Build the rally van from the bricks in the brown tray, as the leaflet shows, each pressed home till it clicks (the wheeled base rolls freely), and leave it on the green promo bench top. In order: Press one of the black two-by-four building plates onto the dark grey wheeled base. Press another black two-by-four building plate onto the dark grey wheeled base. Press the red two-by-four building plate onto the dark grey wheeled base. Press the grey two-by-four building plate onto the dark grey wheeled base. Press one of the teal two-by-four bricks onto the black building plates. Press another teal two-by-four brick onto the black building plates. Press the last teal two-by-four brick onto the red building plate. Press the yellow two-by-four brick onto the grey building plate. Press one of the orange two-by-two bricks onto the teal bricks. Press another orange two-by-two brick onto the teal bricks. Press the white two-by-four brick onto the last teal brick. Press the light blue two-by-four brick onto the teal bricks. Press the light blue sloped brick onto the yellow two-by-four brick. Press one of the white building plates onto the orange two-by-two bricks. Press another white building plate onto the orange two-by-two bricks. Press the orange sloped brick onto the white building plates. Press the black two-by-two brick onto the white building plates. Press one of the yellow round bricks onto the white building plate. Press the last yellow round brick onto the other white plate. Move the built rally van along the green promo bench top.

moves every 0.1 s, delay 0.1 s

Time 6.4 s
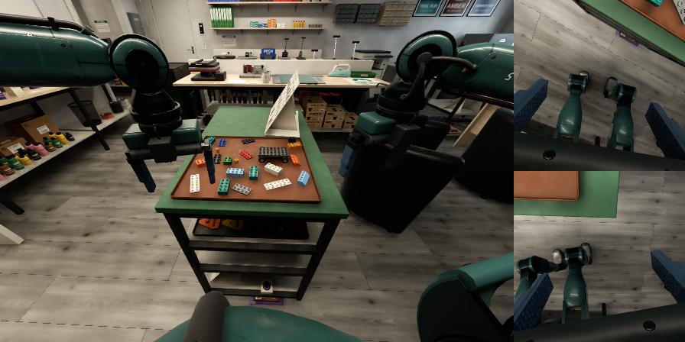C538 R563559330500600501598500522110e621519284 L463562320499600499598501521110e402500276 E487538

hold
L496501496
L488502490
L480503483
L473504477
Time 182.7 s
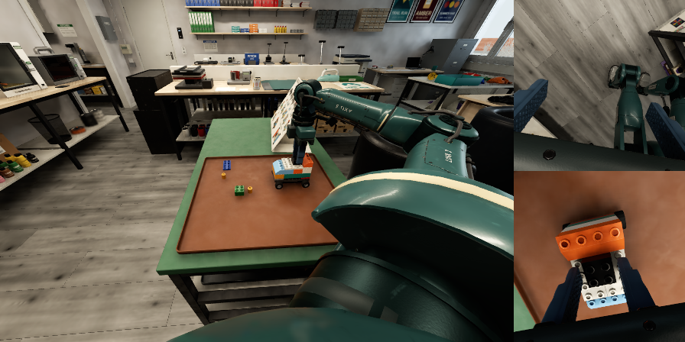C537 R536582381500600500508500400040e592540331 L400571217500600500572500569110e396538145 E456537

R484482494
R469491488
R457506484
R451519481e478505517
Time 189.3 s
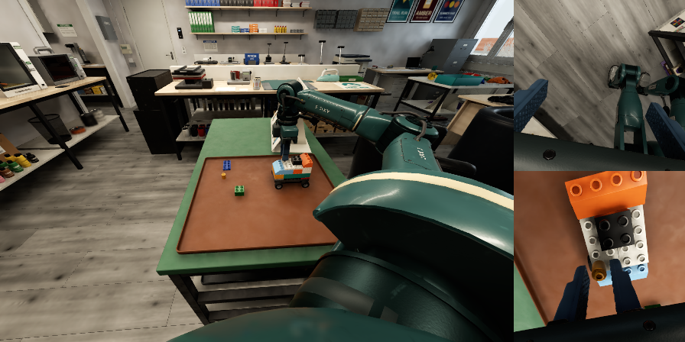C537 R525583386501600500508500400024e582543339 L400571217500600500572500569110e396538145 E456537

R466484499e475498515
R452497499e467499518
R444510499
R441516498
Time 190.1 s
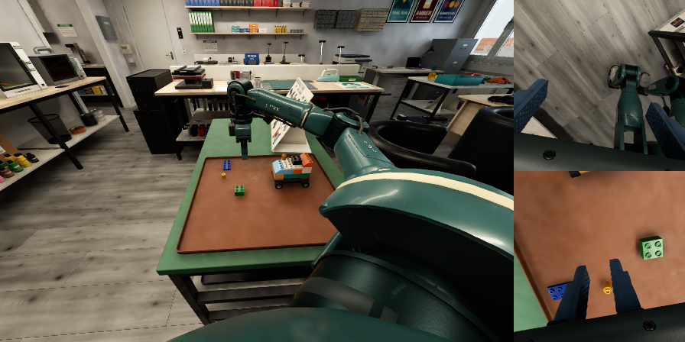C537 R487583385500600499508499400024e551545351 L400571217500600500572500569110e396538145 E456537

R456522499
R475523500
R492522500
R500513501
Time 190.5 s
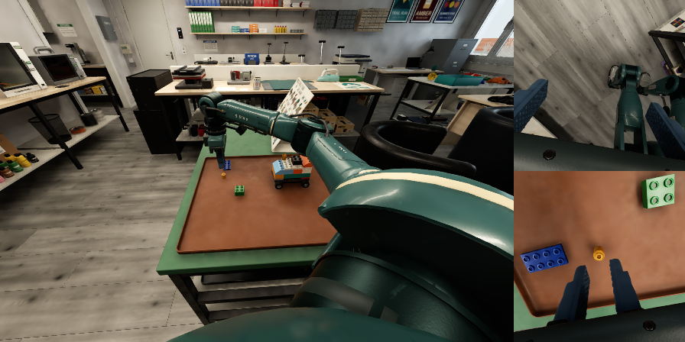C537 R468592384501600500508500400024e535548351 L400571217500600500572500569110e397538145 E456537

R501504500
hold
R500500500
R500502500
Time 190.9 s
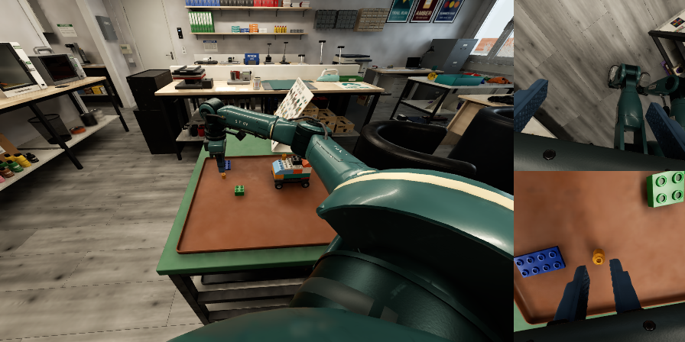C537 R468596384500600500508500400024e535549351 L400571217500600500572500569110e396538145 E456537

R500510500
R501519500
R501522500
R501519501
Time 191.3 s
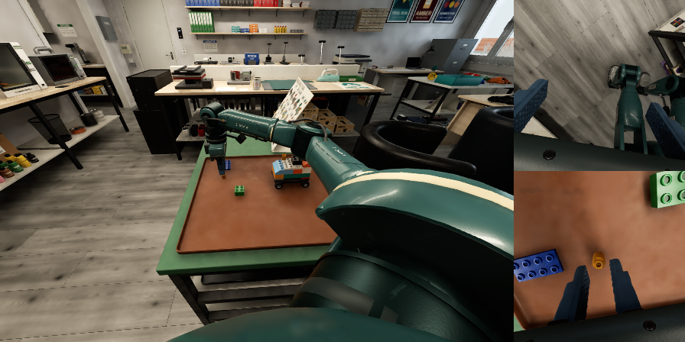C537 R468600384500600500508500400024e535551351 L400571217500600500572500569110e396538145 E456537

R500511500
R500504500
hold
R500500500500500500476
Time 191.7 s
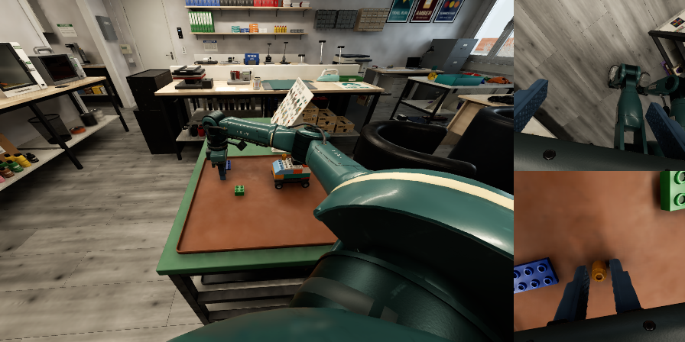C537 R468605384500600500508500400024e535553351 L400571217500600500572500569110e396538145 E456537

hold
hold
hold
hold
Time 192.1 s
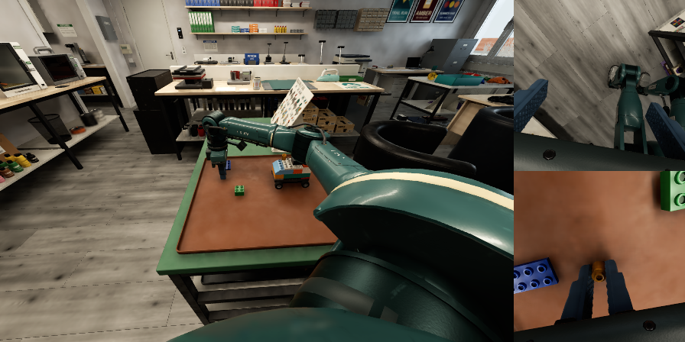C537 R468605384500600500508500400014e535553351 L400571217500600500572500569110e396538145 E456537

hold
R503491500
R509483499
R524479496
R539479492
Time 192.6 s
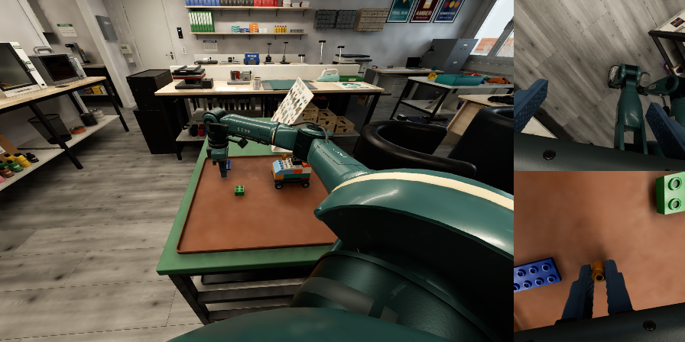C537 R470601384500600500508500400014e537552351 L400571217500600500572500569110e397538145 E456537

R550478491
R553478490499500500500
R553477490
R554476490
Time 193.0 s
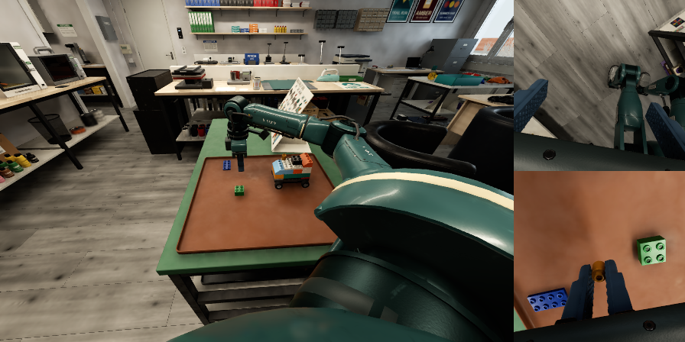C537 R489592380500600501508501400014e557548349 L400571217500600500572500569110e396538145 E456537

R554476491
R554477490
R551478491
R545481492499500500500
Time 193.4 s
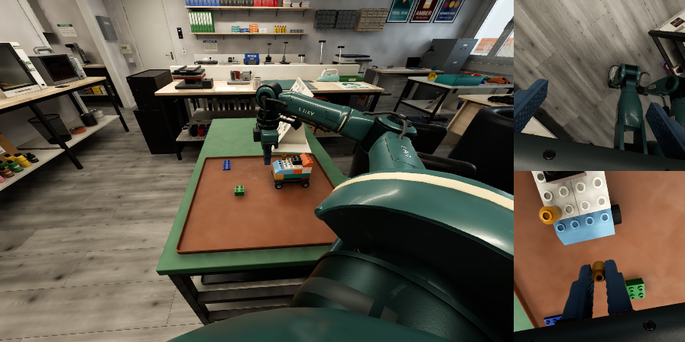C537 R512582376500600501508501400014e577543341 L400571217500600500572500569110e396538145 E456537

R530494495
R515506497
R505508499
hold
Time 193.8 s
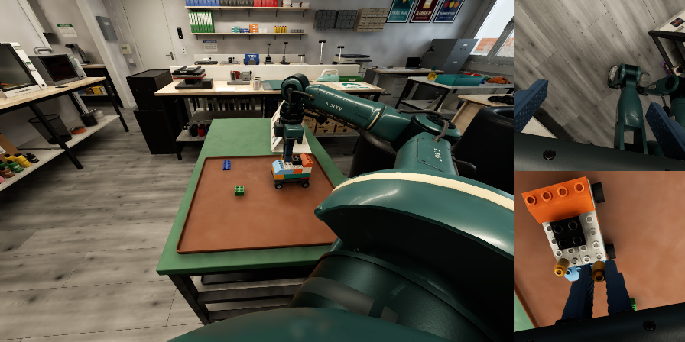C537 R526578374500600500508500400014e588540334 L400571217500600500572500569110e396538145 E456537

hold
hold
R499504500
R499507500500500499500
R500508500
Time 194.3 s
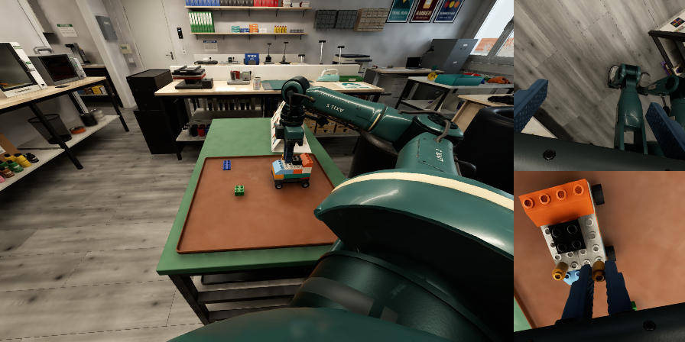C537 R526580374500600500508500400014e588540334 L400571217500600500572500569110e396538145 E456537

R500506500
R500505500
R500505500
R500506500
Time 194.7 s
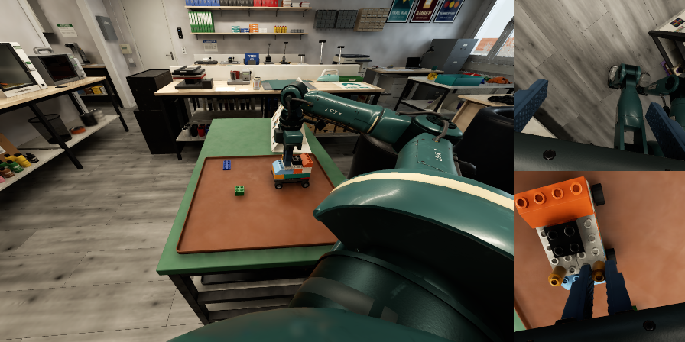C537 R526583374501600500508500400014e588541334 L400571217500600500572500569110e396538145 E456537

R500506500
R500509500499500500500
R501510500
R501511500
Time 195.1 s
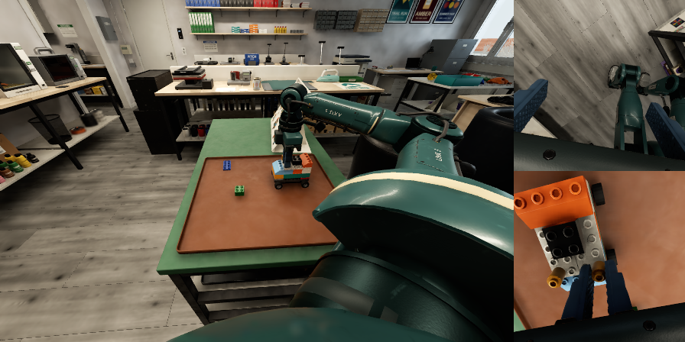C537 R526583374500600501508501400014e588541334 L400571218500600500572500569110e397538146 E456537

hold
hold
R501506500
R501502500
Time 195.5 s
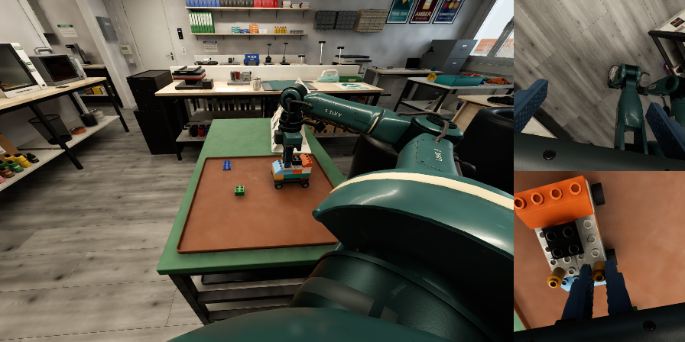C537 R526583374500600501508501400014e588541334 L400571218500600500572500569110e397538146 E456537

R500499500
R500498500
R500497500
hold
